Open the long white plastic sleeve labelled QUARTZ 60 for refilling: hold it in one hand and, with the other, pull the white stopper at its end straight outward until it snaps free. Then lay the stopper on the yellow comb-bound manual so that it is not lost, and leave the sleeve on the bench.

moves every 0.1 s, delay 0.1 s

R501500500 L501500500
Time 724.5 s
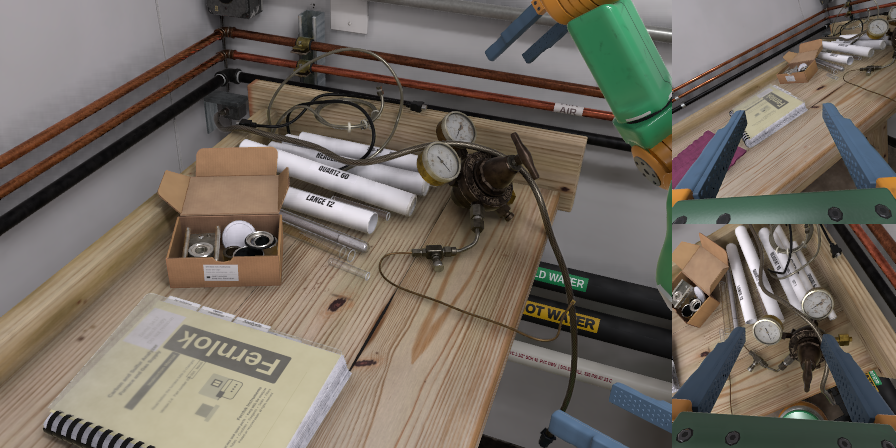C533 R562594501447579532576526560080e564551442 L550611350436515575576528559080e615644319

R500501499499502500500
R497502499498504500500
R494504498496507500500
R491507498494511500497
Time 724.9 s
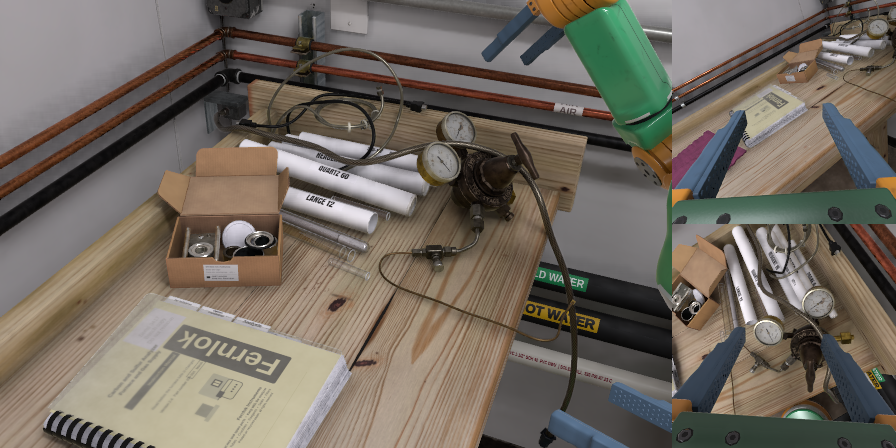C533 R560595501449580532578527556080e563552441 L550611350436515575576528559080e615644319

R488508497492514501500
R487509497491515501500
R487509497492516501500
R487509497492516501497
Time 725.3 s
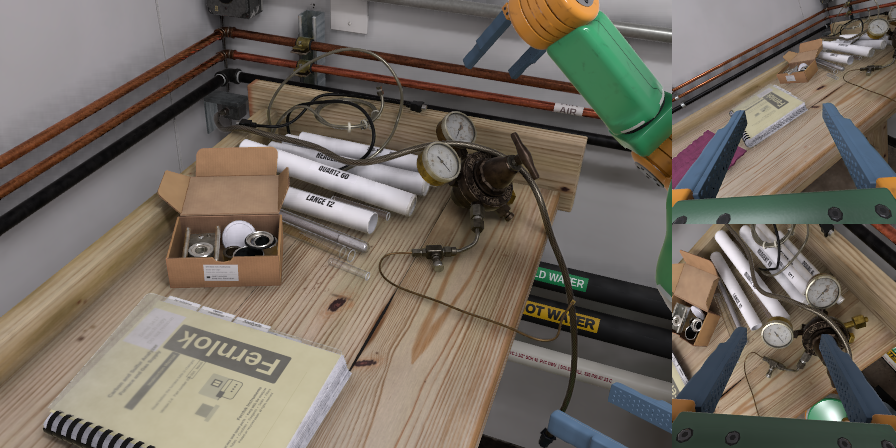C533 R554599500455583533588533535077e557557438 L550611350436515575576528559080e615644319

R487509497492516501500
R487508497492516501500
R488508498493517501500
R489509498493517501497
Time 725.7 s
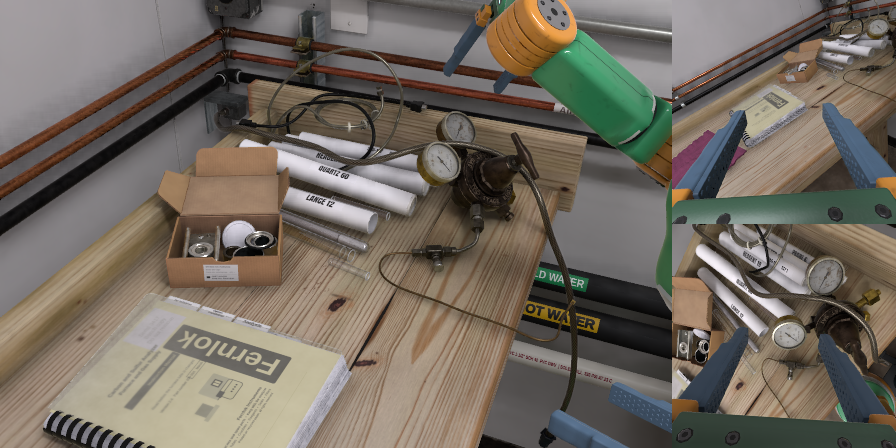C533 R548603499463587533593536508074e551563435 L550611350436515575576528559080e615644319

R489509498494517502500
R489509498494517502500
R490509498494517501500
R490509497494517501497
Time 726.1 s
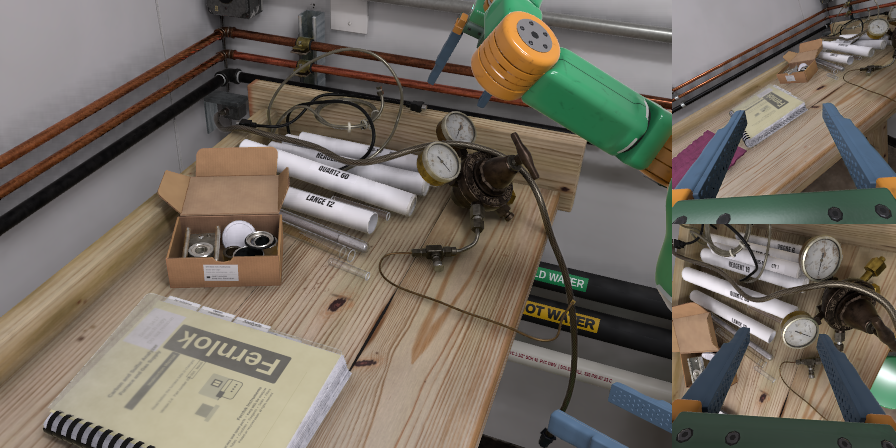C533 R542607498471590534591537480071e547568432 L550611350436515575576528559080e615644319

R490508498495517502500
R490508498495517502500
R490509498495518502500
R491509498496518502500
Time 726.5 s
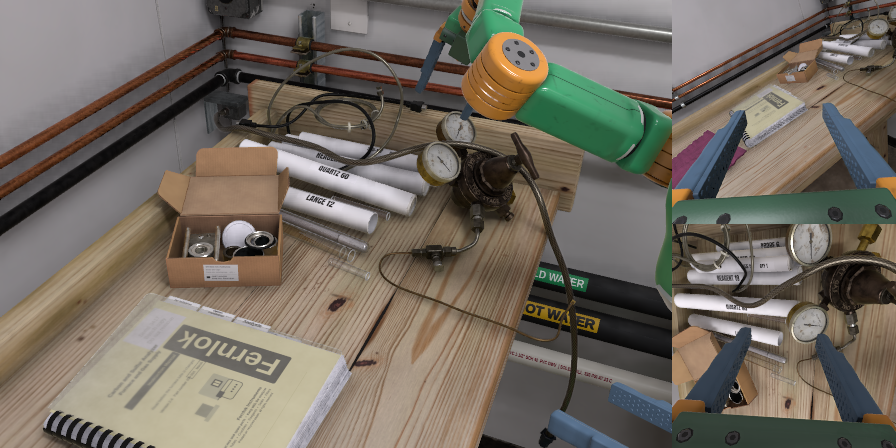C533 R537611497478592533581536454068e545573431 L550611350436515575576528559080e615644319

R491509499496518502500
R491509499496518502496
R492509499497517501500
R492508499497517501500
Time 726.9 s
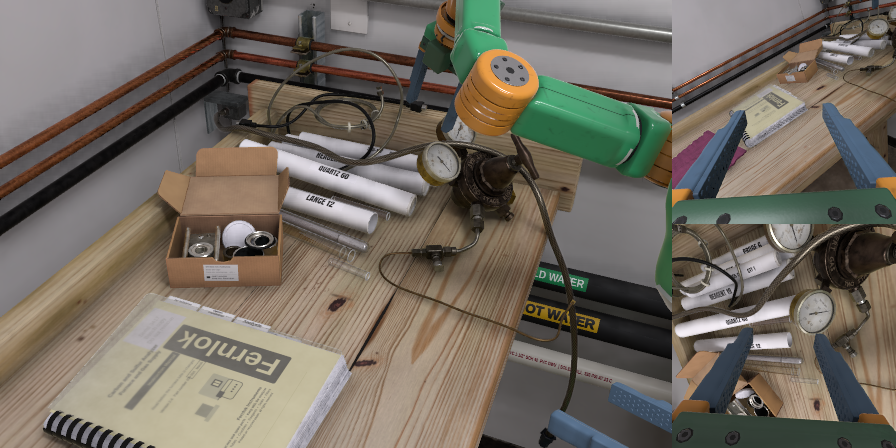C533 R533616497486593533565534432064e543578430 L550611350436515575576528559080e615644319

R492508499497518502500
R493509499498518502500
R493509499498518502500
R492508498498518502496
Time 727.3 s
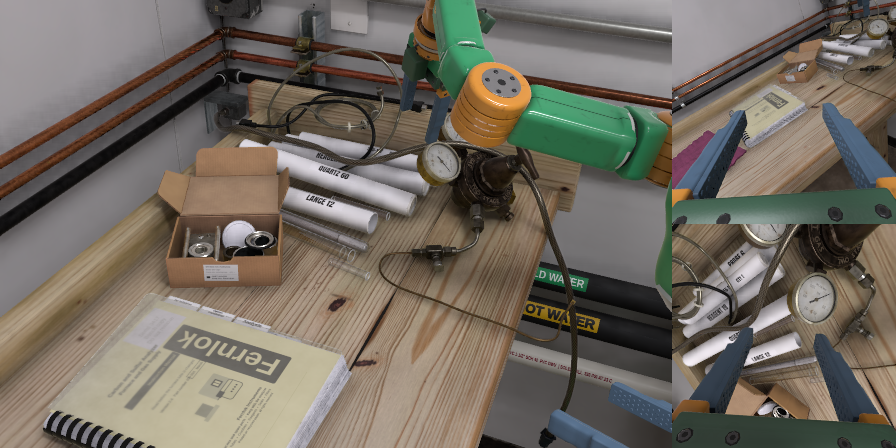C533 R529620496494594533543532416064e542582431 L550611350436515575576528559080e615644319

R493508499499518502500
R493509499499518502495
R493509499499518502500
R494508499500518502500
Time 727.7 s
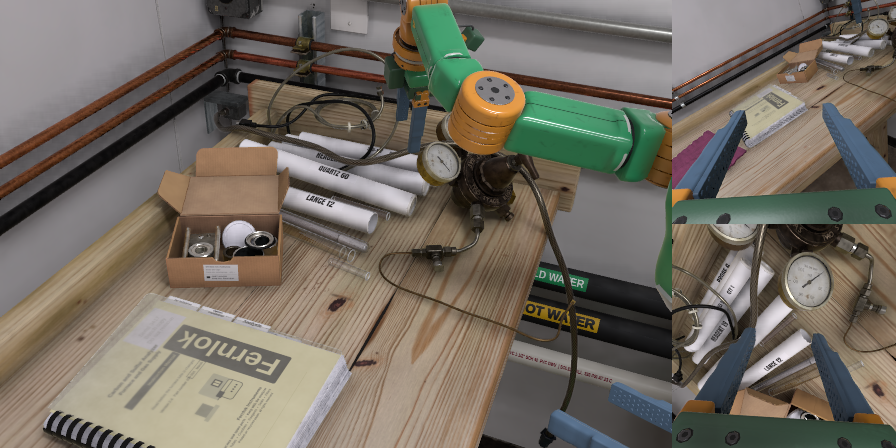C533 R525624496501595532518531407059e542585433 L550611350436515575576528559080e615644319

R494508499500518502500
R494509499500518502497
R494509499500518502500
R494509500501519502500
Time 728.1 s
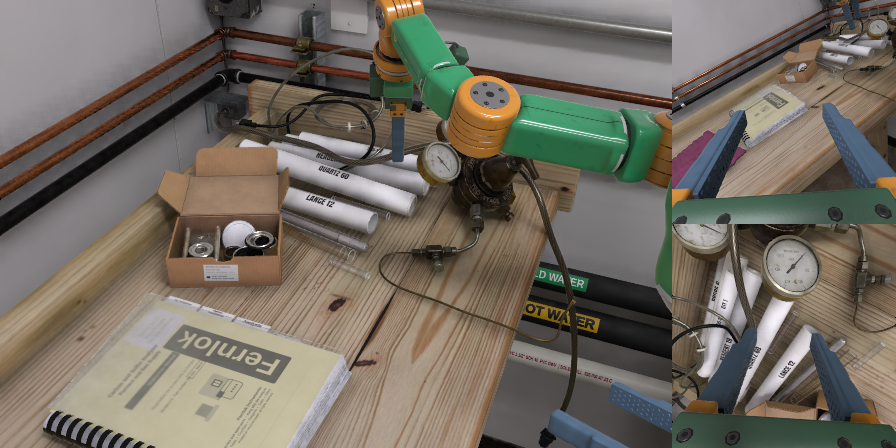C533 R522628496508595531491532406056e541587435 L550611350436515575576528559080e615644319

R495509500501518502500
R495509500501517502500
R497512502501515502500
R500516504501512502497
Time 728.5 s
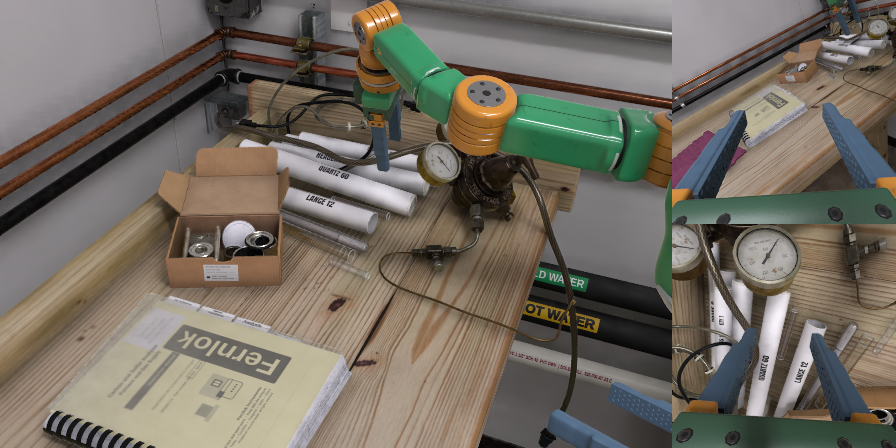C533 R519633496515594530466533412056e542589440 L550611350436515575576528559080e615644319

R502520507501508502497
R505523510501505501500
R506521509
R505516507
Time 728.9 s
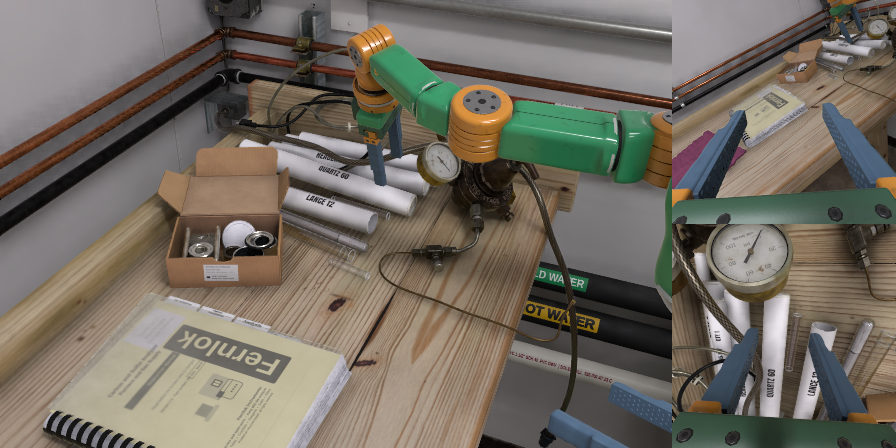C533 R520643500517594530456534417053e543593443 L550611350436515575576528559080e615644319

R504509504
hold
hold
hold
hold
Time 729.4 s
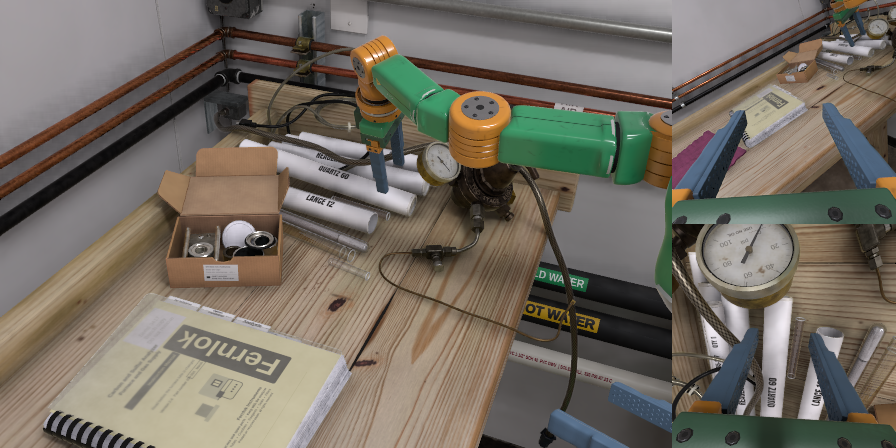C533 R521646502516594530456534417053e543596445 L550611350436515575576528559080e615644319

hold
R503499499
hold
hold
R502500499 L502500499
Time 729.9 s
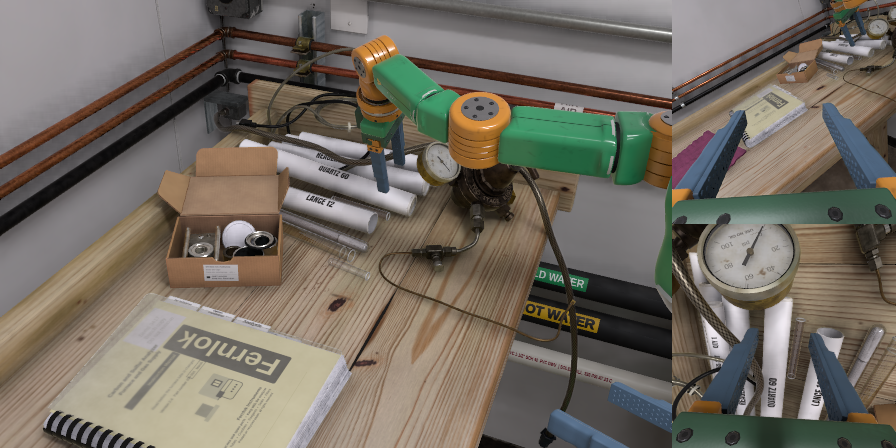C533 R521646502516594530456534417053e543596444 L550611350436515575576528559080e615644319

R503503500
R505508502499500500500
R508513504498501499500
R510518506497501499497
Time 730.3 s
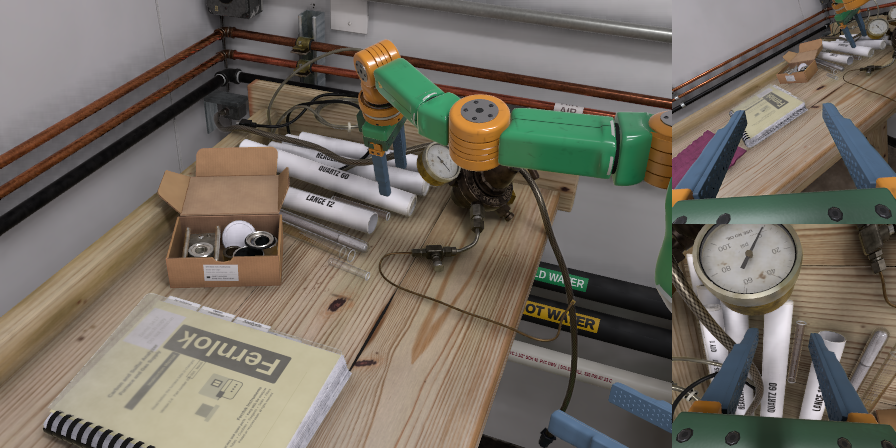C533 R522649502517594529456533417053e543597445 L550611350436515575576528559080e615644319

R510520508498500499500
R510520508498500499500
R508518506
R506515505
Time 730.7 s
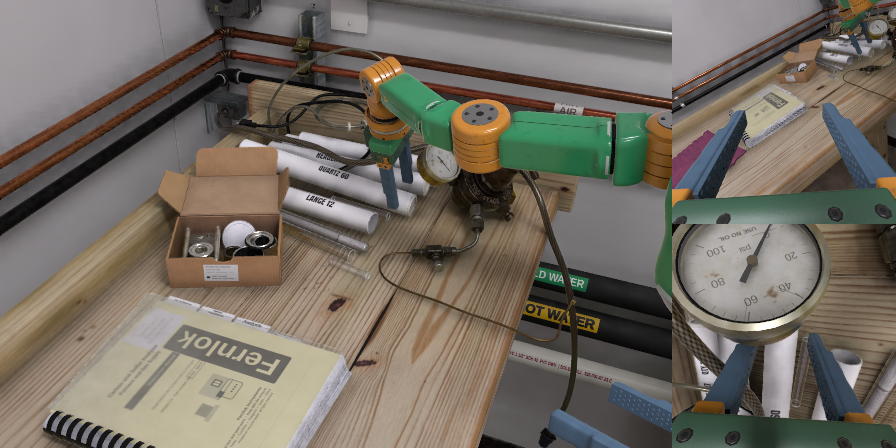C533 R526658506519595525456531416050e545601449 L550611350436515575576528559080e615644319

R505512503
R504509502
R503506501
R502504500
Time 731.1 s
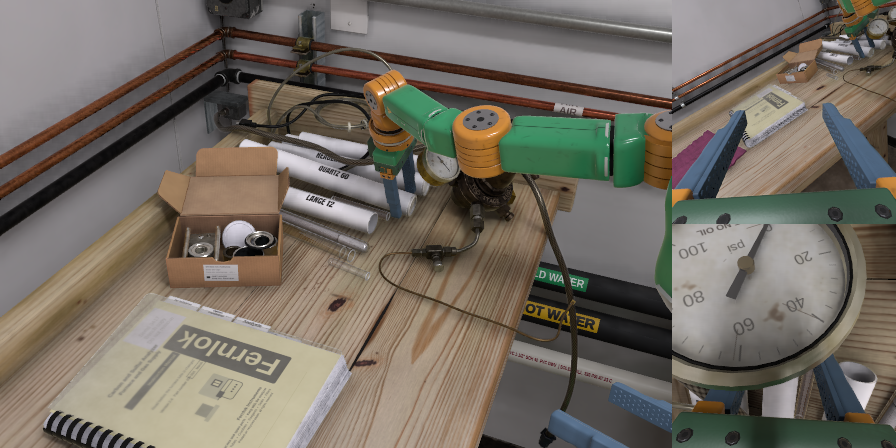C533 R528663508519595525456531416050e546604451 L550611350436515575576528559080e615644319

R502502500
hold
hold
R501499499500500500460
R501499499500500500460
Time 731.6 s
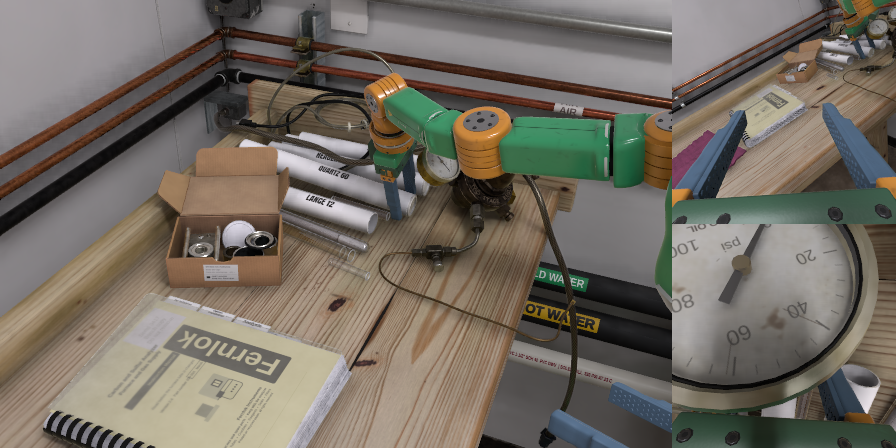C533 R528664508519595525456531416050e547604452 L550611350436515575576528559080e615644319

R502499499500500500460
hold
hold
R501500499500500500460
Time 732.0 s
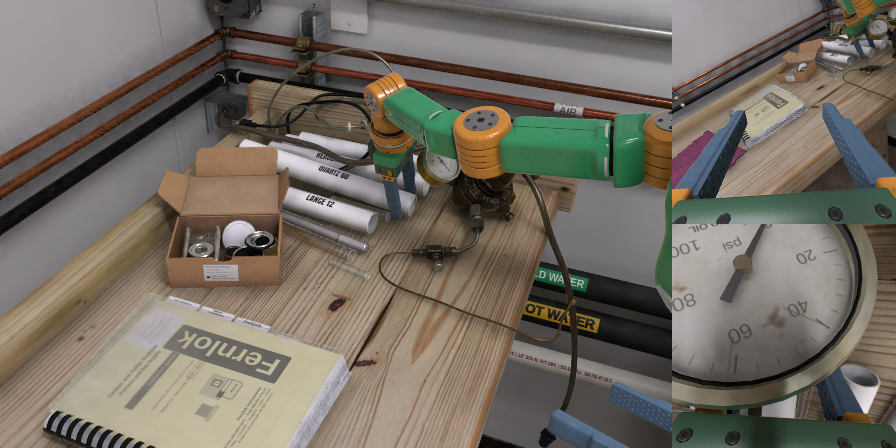C533 R528664508519595525456531416040e547604452 L550611350436515575576528559080e615644319

hold
hold
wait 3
R501498497
R500495494
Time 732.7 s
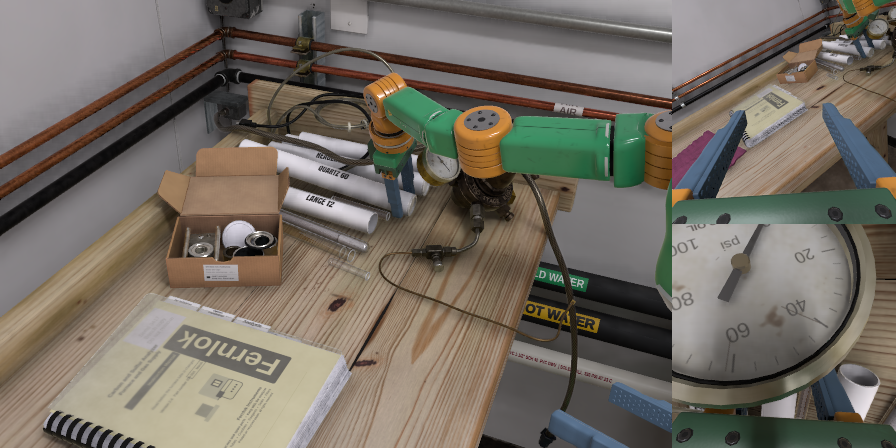C533 R528664508519595525456531416040e547604452 L550611350436515575576528559080e615644319

R498492491
R497490488
R496487486500502500500
R494484484500504500500
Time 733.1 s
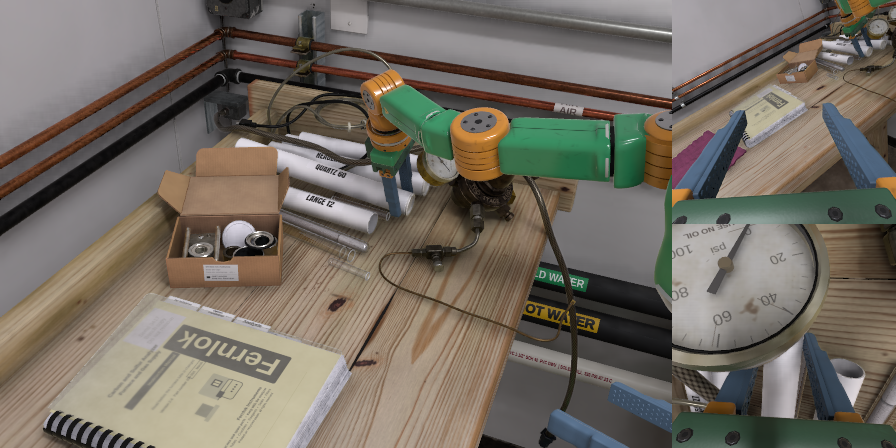C533 R526661505519595525456531416040e545603448 L550611350436515575576528559080e615644319

R493481485499506501500
R493478487499507502500
R493473491500506502500
R493469494500505502500
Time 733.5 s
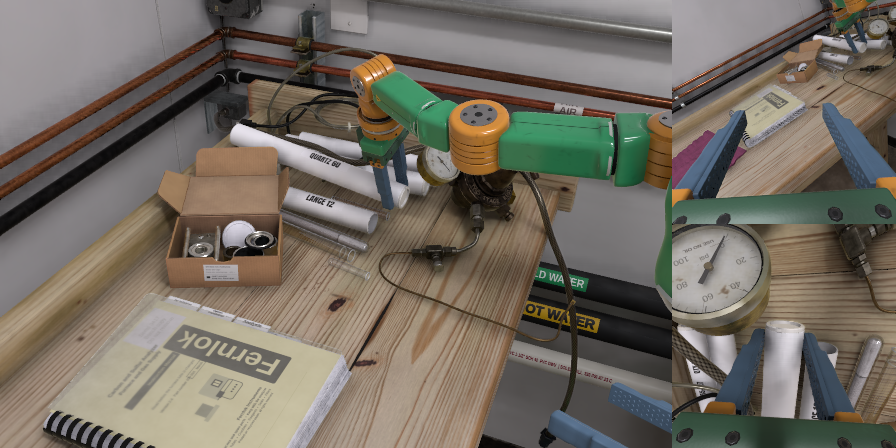C533 R523653499520595523449530420040e543598446 L550611350436515575576528559080e615644319

R496467496501503502500
R498468497501501503500
R499473497
R500481497
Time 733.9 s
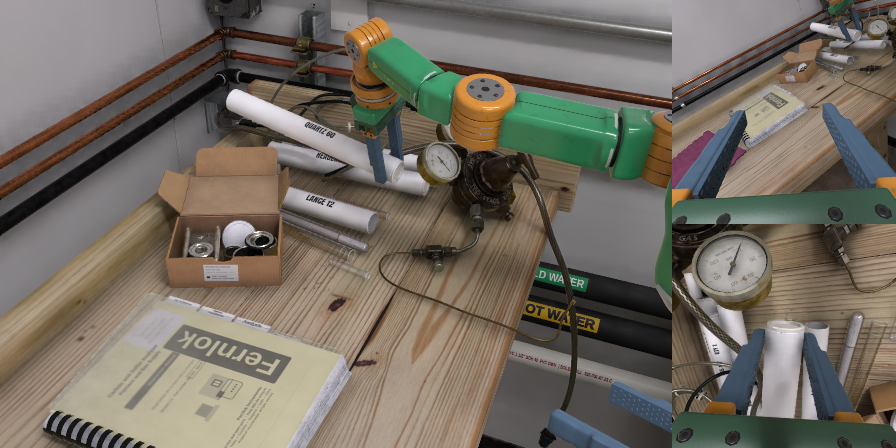C533 R520639497518596523444529423040e544590446 L550611350436515575576528559080e615644319

R502491498
hold
hold
hold
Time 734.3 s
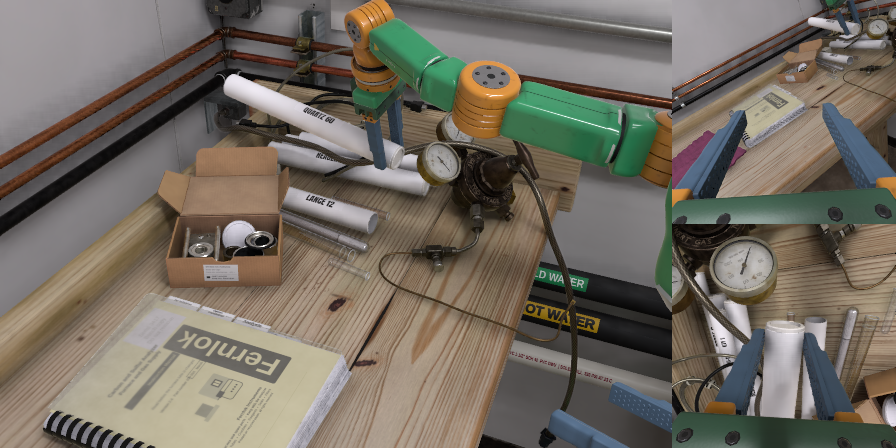C533 R520634496518596523444529423040e544587447 L550611350436515575576528559080e615644319

hold
R499493494
R496487487 L501500500
R493483478499500501500 L499500506
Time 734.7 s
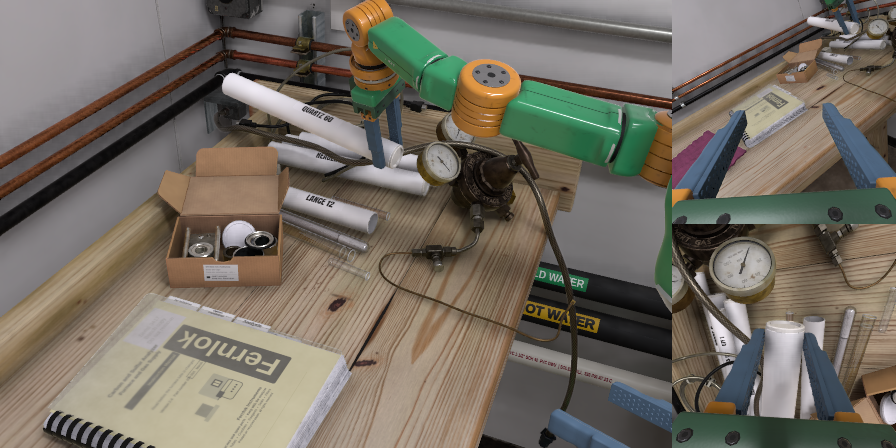C533 R519632495518596523444529423040e544587447 L550611350436515575576528559080e615644319

R492480471497501502500 L496499514500501500494
R494481466494503503500 L491499525501502499500
R497485462491504504500 L488499535501502499496
R500490459487505506500 L486498542501502499500
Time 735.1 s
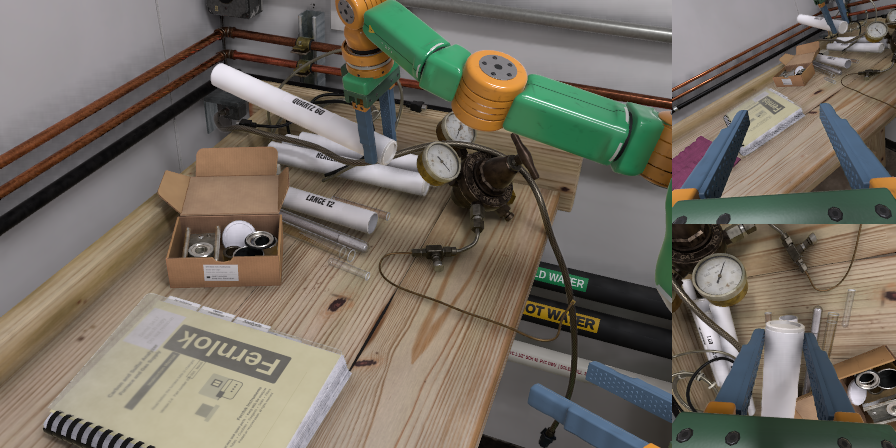C533 R515624482515597518441523423040e544582441 L546611359437516576577526558070e612644321

R502493457485507507500e500488478 L485498545501502499495e477500522
R503495457484507507500e503484477 L485498545501502498500e477499525
R504495456484507506500e506481478 L484497545501502498496e478497525
R504494456484507506500e508480479 L484498546501502499500e480495526
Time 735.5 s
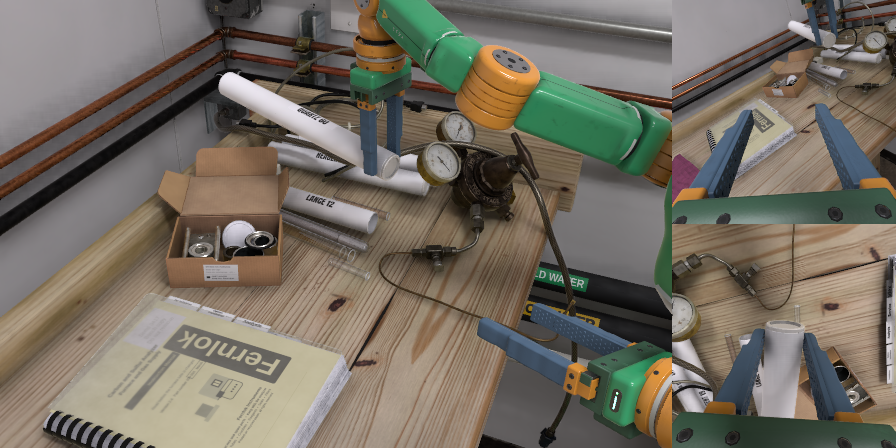C533 R515621464505600495432500427040e544577431 L538611379440517579580524555061e603644330

R504493456485507506500e509483480 L485498546501502499495e482494527
R504493456485507506500e511483481 L485498545501502499500e483492527
R503493456484507507500e512484482 L485498543501502499500e483490520
R503493457484507507500e512486483 L486499539501502499500e483489509
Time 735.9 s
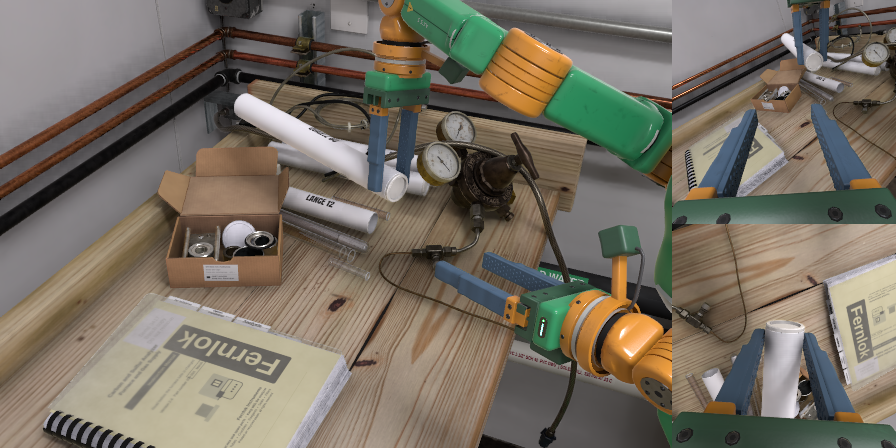C533 R516618446493596474425478437040e548568421 L531610399444517581582522553056e595642341

R503493458485507506500e514486484 L487501533e484488502
R503493460486506506500e515486486 L489502524e487490500
R503493464487505506500e515487488 L491502517500500500497
R503494472490504504500 L494501512
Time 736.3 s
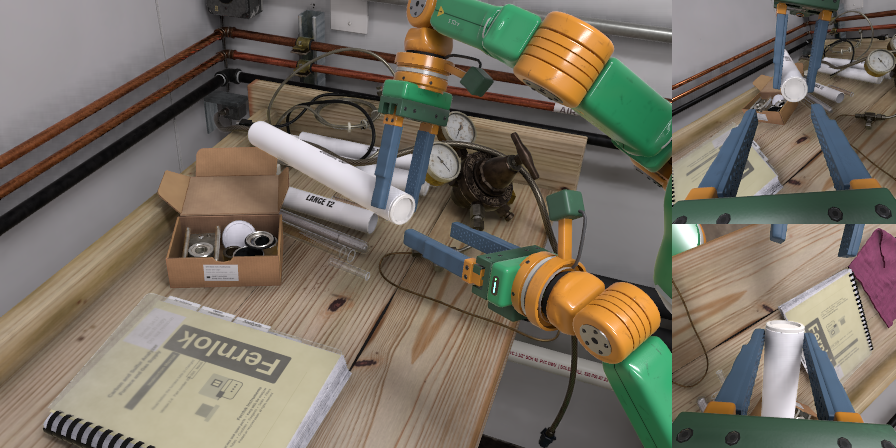C533 R517616429480587456423458452040e554562413 L524611412445518582583521552054e589637343

R502495482493503503500 L496501508e495495501
R501498491496502502500
L500500500
hold
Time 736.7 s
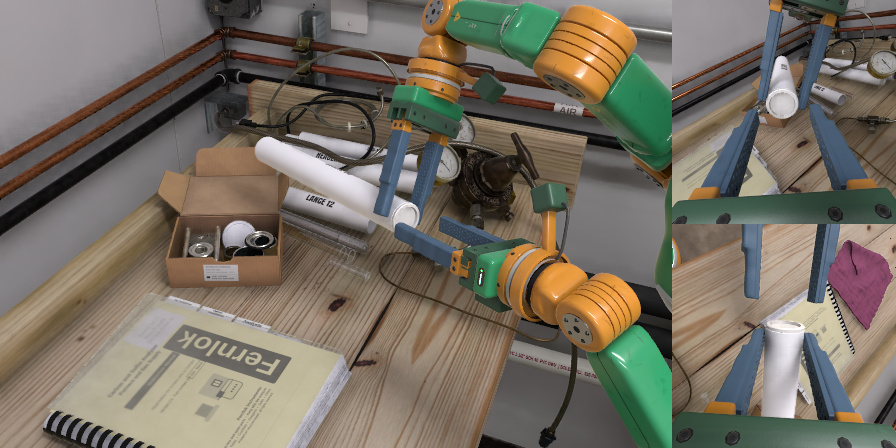C533 R517614422475582449423451459040e558560409 L522612415445518582583521551053e587635344

R502499499
hold
L502500499
L503500499
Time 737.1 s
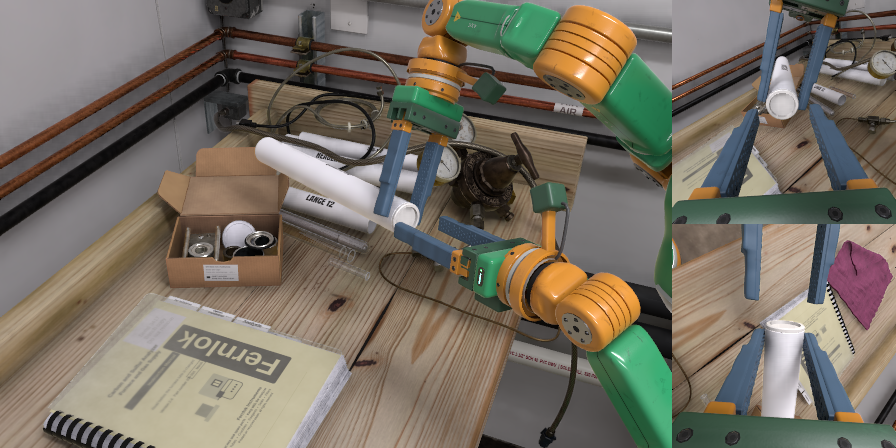C533 R517614422475582449423451459040e558560409 L522611415445518582583521552053e587635344

L503500498
hold
hold
hold
L501500501
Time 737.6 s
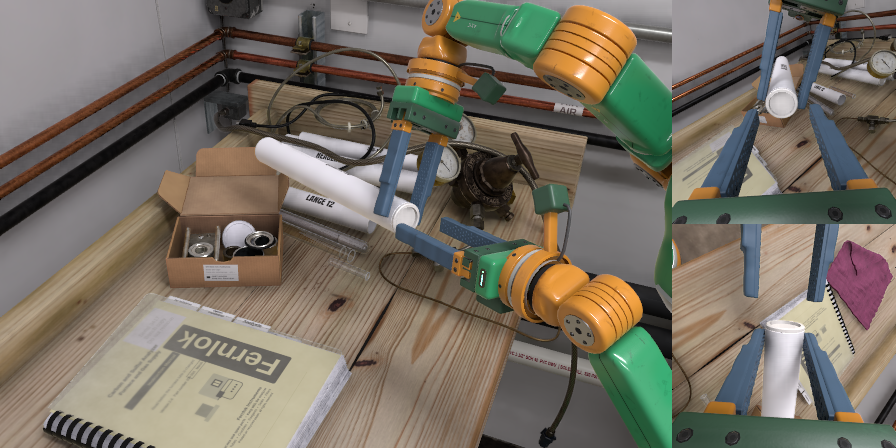C533 R517614422475582449423451459040e558560409 L523612415445518582583521552053e587636344

L499500503501500500500
L498500505
L497500506501500501497e496496499
L496500506e495495497
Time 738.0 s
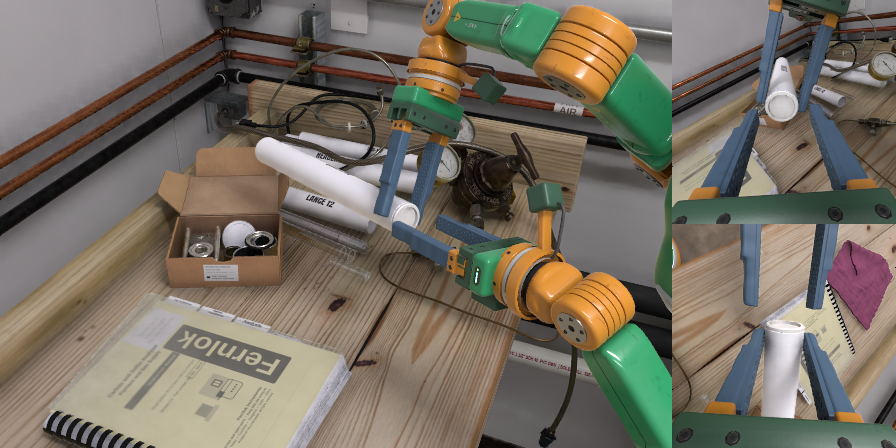C533 R517614422475582449423451459040e558560409 L522612417445517582583520552053e587635345

L496501506501500501500e495495498
L497500505e495496499
L498500504e496496499
L499500503e497497500
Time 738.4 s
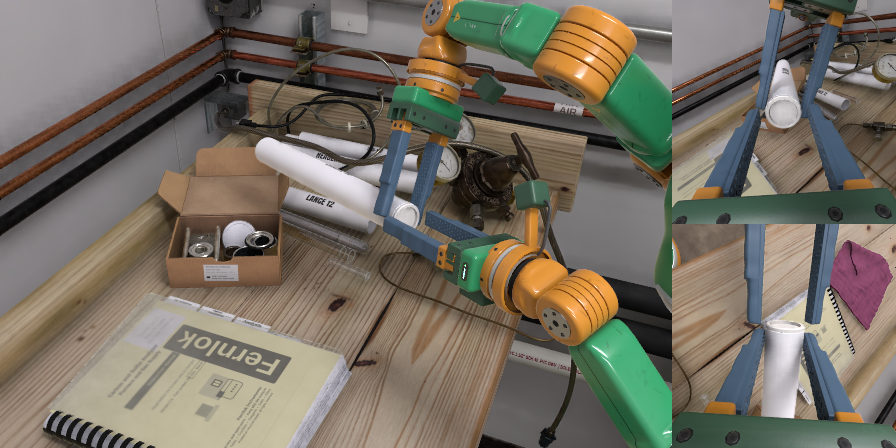C533 R517614422475582449423451459040e558560409 L519612420445516582583521552050e585633344

Le498498500
hold
hold
L502499499500500500460
L502500500500500500460
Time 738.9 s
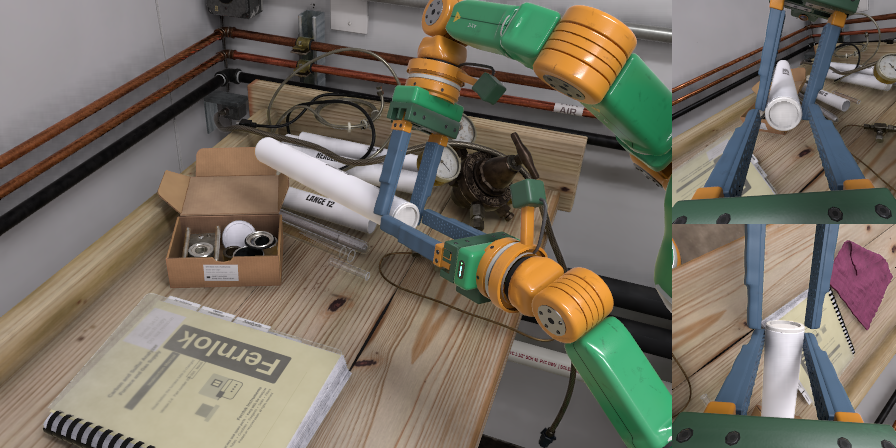C533 R517614422475582449423451459040e558560409 L519612420445516582583521552050e584633344

L501500500500500500460
L502500500500500500490
L502500499500500500490
L502500499500500500490
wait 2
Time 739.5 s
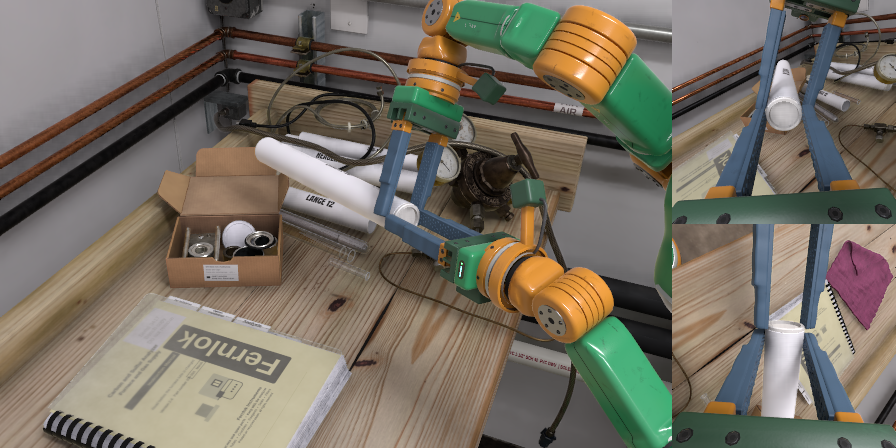C533 R517614422475582449423451459040e558560409 L519612420445516582583521552038e584633344

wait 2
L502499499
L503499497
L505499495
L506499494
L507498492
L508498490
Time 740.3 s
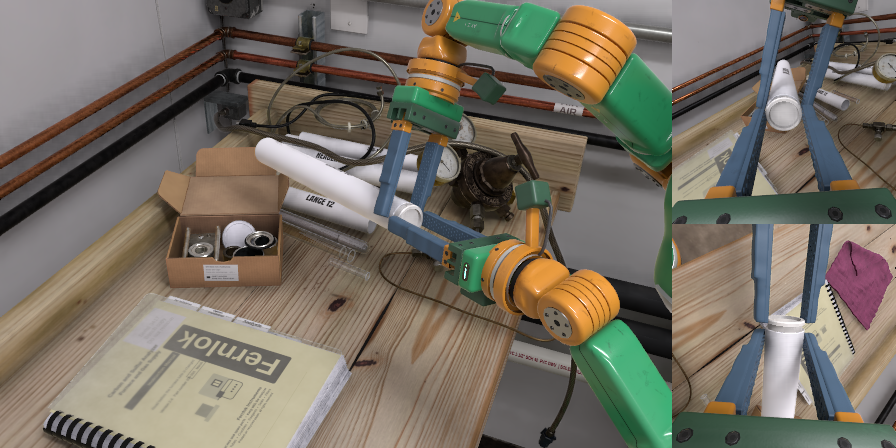C533 R517614422475582449423451459040e558560409 L520612419445516582583521552038e584633343

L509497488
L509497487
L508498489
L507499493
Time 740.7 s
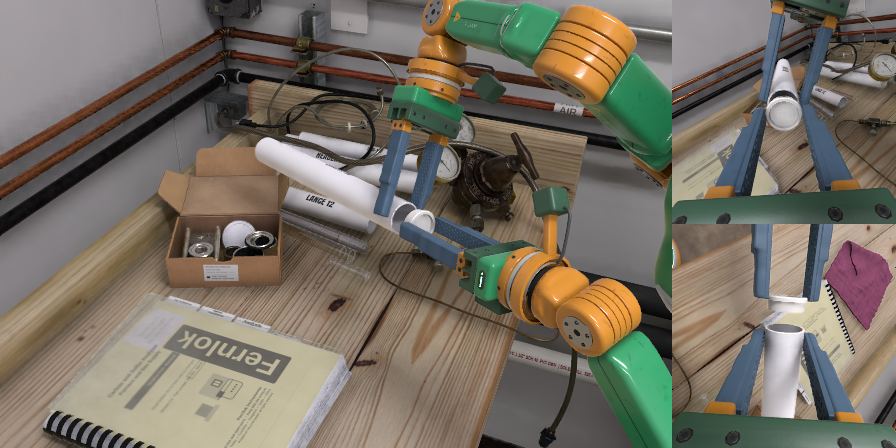C533 R517614422475582449423451459040e558560409 L523611414445516582583520552039e586635339

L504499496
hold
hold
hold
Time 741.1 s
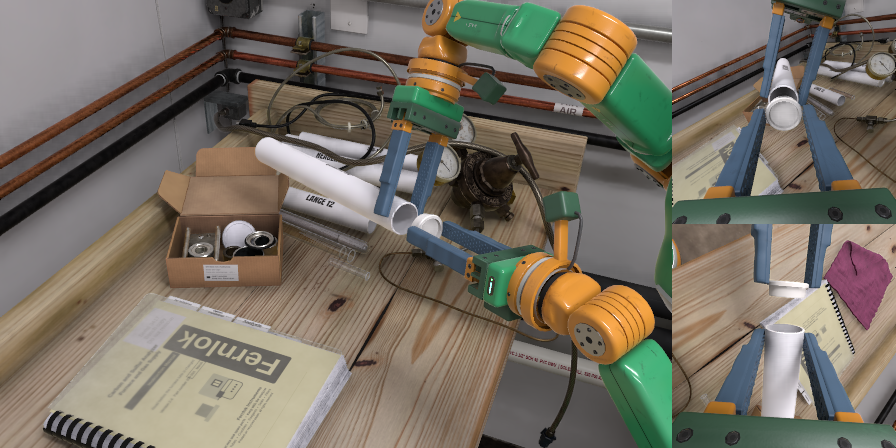C533 R517614422475582449423451459040e558560409 L524611412445516582583520552039e587635338

hold
hold
R502500505502499499500 L497502497500498499500
R501501513505497498500 L491505495500495497500
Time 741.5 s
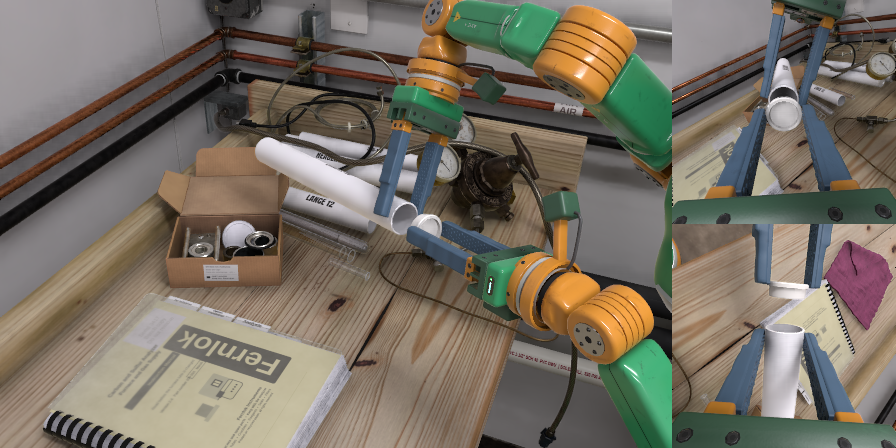C533 R517614422475582449423451459040e558560409 L524611412445516582583520552038e587635338

R500502522509496497500 L485509492499492495500
R500502530512495496500 L479512490498489493500
R501502535514493495500 L475514488498487492500
R501502538516493494500 L473516486498485491500
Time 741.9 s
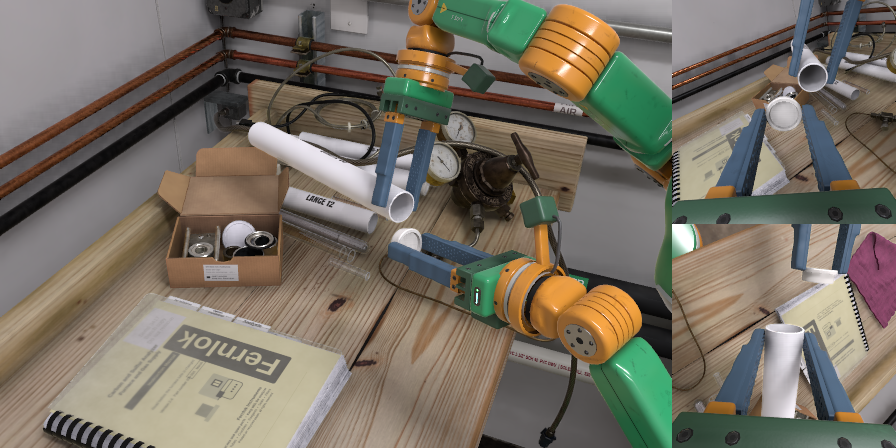C533 R516615431482589458423460449040e555561414 L517615409438521575578515560038e586635340

R501502540517493494500 L473516485498485491500e492492506
R501502540517493495500 L473516485498485491500e488488500
R500502540516493495500 L473516485498485491500e486484498
R500501541516493494500 L473516485498485491500e486482500
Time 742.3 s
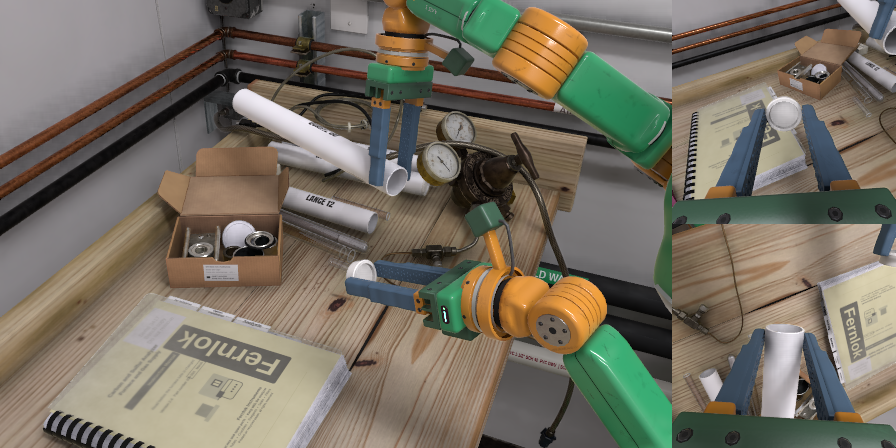C533 R516616449495597478427481434040e551564422 L505622404427532560565507575038e582631342

R500501541517493494500 L474516485497485491500e485479502
R500500541517493495500 L474516486497486491500e485477504
R501500540516493495500 L476515486498487492500e486477507
R501500540516493495500 L479513487499488493500e488477510
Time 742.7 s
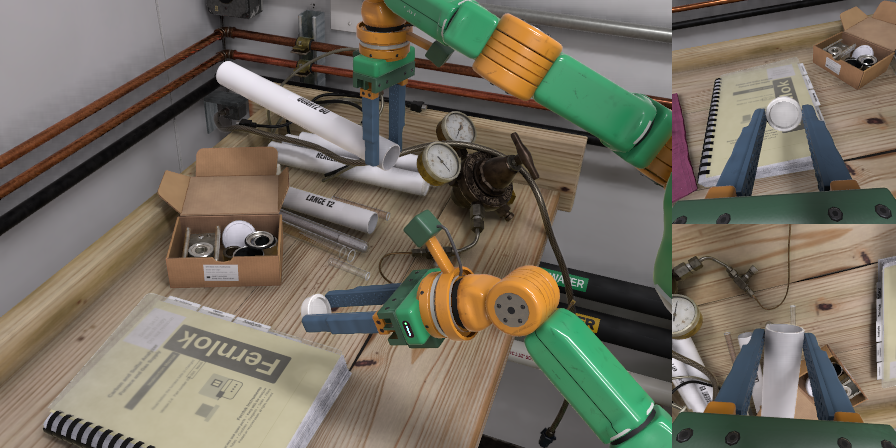C533 R515616467505600502434505425040e548568430 L492629398421545542548502588038e576623342

R503500539514494495500 L485509490499490494500e492480511
R506501537511495496500 L491506492499493496500e494485509
R510502533508497498500 L497503496
R512502527505498499500
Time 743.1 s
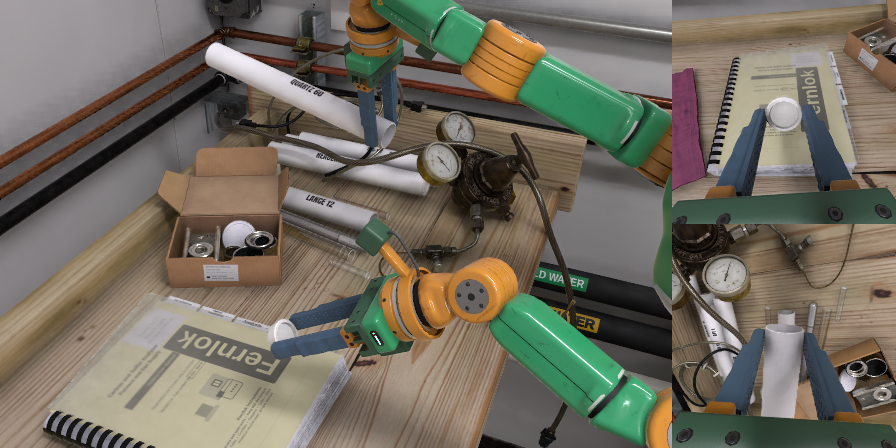C533 R516617484512597522443525422040e547572439 L484634393420553530535500594038e572615346

R511501519
R508501512 L502500498
R505501506
hold
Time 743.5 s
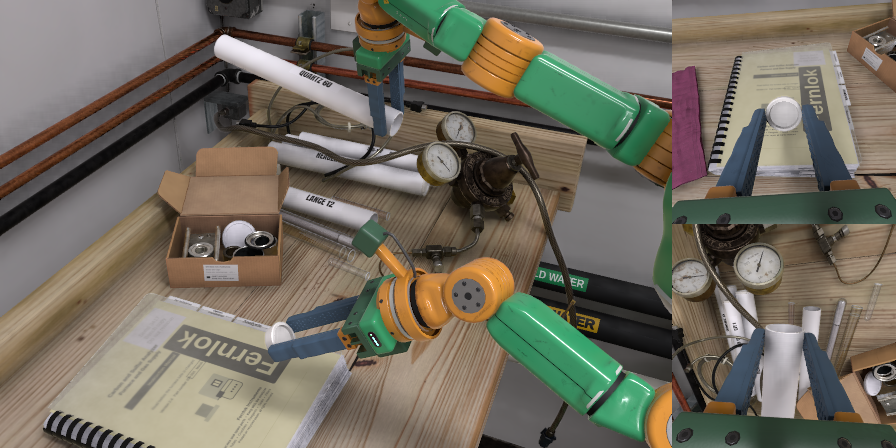C533 R519617494513596526445528422040e547573444 L484634393420553529535500594038e572615346

L502499499
R503499498
hold
hold
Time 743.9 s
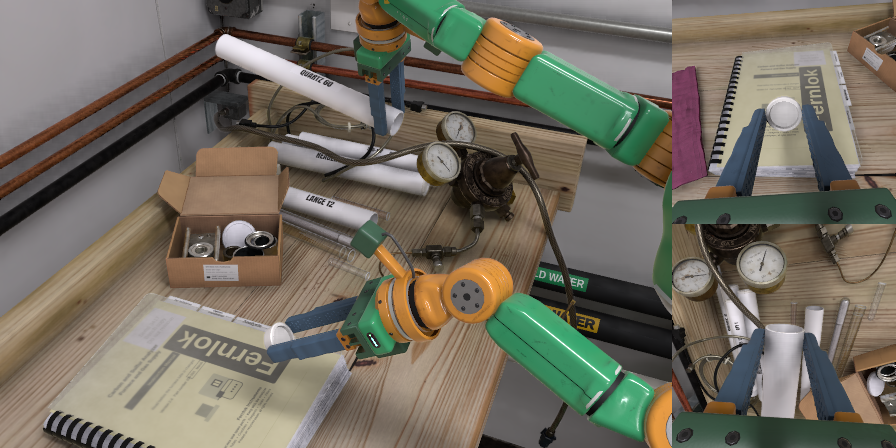C533 R519618494513596526445529422040e547573444 L483634393420553529535500594038e572615346

hold
hold
R503500498
hold
R503500498
